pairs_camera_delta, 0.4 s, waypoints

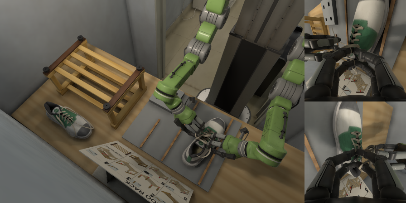R 196 133 947, 58 68 45, 59 3 -80, 0, tips 18 -3 143, 18 8 143, -18 7 144, -18 -4 142. L 252 180 919, -51 6 86, 65 68 34, 0, tips 18 2 144, 18 -9 144, -18 -6 143, -18 6 142. Base. Camera 1024, -4 -49 -87

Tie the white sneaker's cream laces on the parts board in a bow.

R: position x=-6 y=-3 z=+4 rotation rx=+0.6 ry=-1.0 rz=+0.5 thumb thumb_x=+1 thumb_y=+7 thumb_z=-4 index index_x=+0 index_y=-12 index_z=-6 middle middle_x=+0 middle_y=-9 middle_z=-5 ring ring_x=+0 ring_y=+7 ring_z=-3 | L: position x=+7 y=+5 z=-1 rotation rx=-0.6 ry=+1.0 rz=-0.5 thumb thumb_x=+0 thumb_y=-5 thumb_z=-3 index index_x=+0 index_y=+12 index_z=-5 middle middle_x=+0 middle_y=+10 middle_z=-5 ring ring_x=+0 ring_y=-10 ring_z=-4 | base forward=+0 left=+0 turn_left=+0.0
